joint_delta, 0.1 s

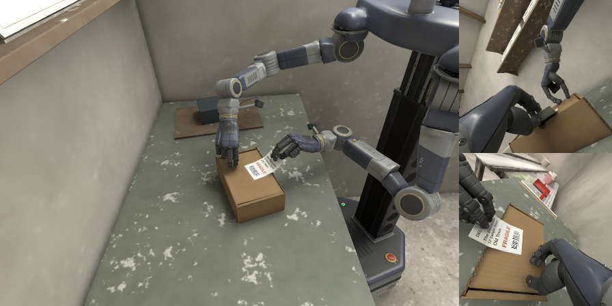R joints 29 76 -77 68 90 -62 -37, 597 -67 945, 7 -2 -100, 36 93 1, 24, tips 15 27 125, 24 65 126, 6 66 125, -10 40 66, -21 39 60. L joints 36 26 -111 105 -71 -79 87, 463 -5 954, 85 0 -53, -53 -1 -85, 0, tips 15 -43 123, 24 -54 125, 5 -53 125, -9 -40 59, -21 -40 54. Torso joints 573. Base. Camera 800 626 1575, -21 -74 -64, -94 34 -9

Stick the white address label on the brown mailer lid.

R499498496499496500501502t500500500i501503501m500500500r501500500l500500500 L501517520524522524482500t502488495i498508497m500508496r499499498l500500498 B500500500
